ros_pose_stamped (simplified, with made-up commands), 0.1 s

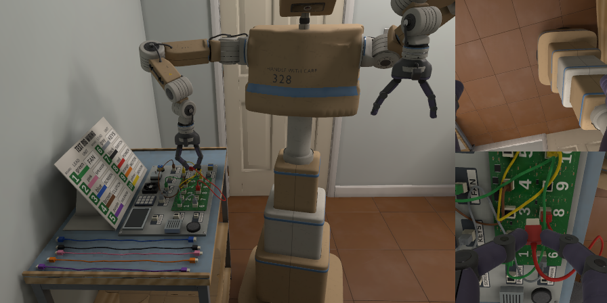R 278 -383 129, 0 0 -100, -22 98 0, 9, tips 0 -10 144, 0 15 146. L 360 303 416, 0 0 -100, 0 -100 0, 126, tips 0 75 146, 0 -74 147. Base. Camera 1364 98 772, -86 -26 -45, -27 96 -5
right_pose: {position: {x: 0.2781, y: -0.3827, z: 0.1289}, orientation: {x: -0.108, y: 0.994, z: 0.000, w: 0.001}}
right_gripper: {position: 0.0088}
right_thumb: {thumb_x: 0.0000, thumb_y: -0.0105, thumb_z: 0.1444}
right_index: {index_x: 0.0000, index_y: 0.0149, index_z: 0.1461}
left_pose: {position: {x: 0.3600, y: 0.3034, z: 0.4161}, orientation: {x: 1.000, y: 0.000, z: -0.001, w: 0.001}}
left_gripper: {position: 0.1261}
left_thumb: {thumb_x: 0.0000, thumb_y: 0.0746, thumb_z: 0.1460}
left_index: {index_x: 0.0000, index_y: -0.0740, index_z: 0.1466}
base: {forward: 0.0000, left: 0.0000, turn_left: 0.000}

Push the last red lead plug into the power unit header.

right_pose: {position: {x: 0.3331, y: -0.3828, z: 0.1279}, orientation: {x: -0.107, y: 0.985, z: 0.018, w: 0.137}}
right_gripper: {position: 0.0006}
right_thumb: {thumb_x: 0.0000, thumb_y: 0.0174, thumb_z: 0.1274}
right_index: {index_x: 0.0000, index_y: -0.0291, index_z: 0.1161}
left_pose: {position: {x: 0.3600, y: 0.3032, z: 0.4162}, orientation: {x: 1.000, y: 0.000, z: -0.001, w: 0.001}}
base: {forward: 0.0000, left: 0.0000, turn_left: -0.001}
